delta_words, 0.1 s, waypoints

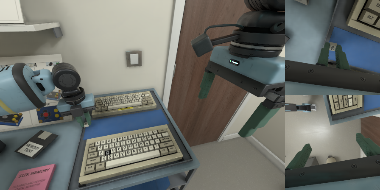R 175 169 189, 0 100 -1, -22 1 97, 110. L -234 359 318, 0 100 0, 94 0 33, 17. Camera 400, 0 57 82, 100 0 0

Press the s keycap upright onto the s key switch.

R left 1 near 1 ccw 1 L right 8 up 6 near 9 tipnear 1 ccw 12 close 7
